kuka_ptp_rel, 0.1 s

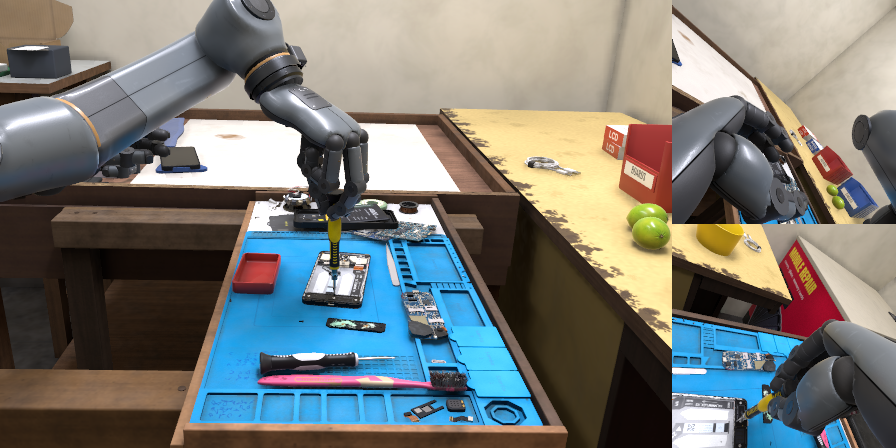R joints 63 15 -39 60 8 -106 91, 723 -143 124, 4 -6 -100, 52 -85 8, 4, tips 17 35 123, 24 56 124, 6 54 124, -14 43 56. L joints 121 14 -127 114 -145 100 60, 549 23 159, 89 -45 -2, -45 -89 -4, 43, tips 17 -17 124, 26 -76 125, 6 -76 125, -13 -40 67. Torso joints 496. Camera 451 -746 353, 39 85 -36, 91 -40 3

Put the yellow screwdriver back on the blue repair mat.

R: PTP_REL {A1 0.13, A2 -0.13, A3 -0.09, A4 -0.26, A5 0.02, A6 0.05, A7 0.04}
R: GRIP(0.0)
L: PTP_REL {A1 -0.03, A2 0.08, A3 -0.09, A4 0.05, A5 -0.08, A6 -0.05, A7 0.11}
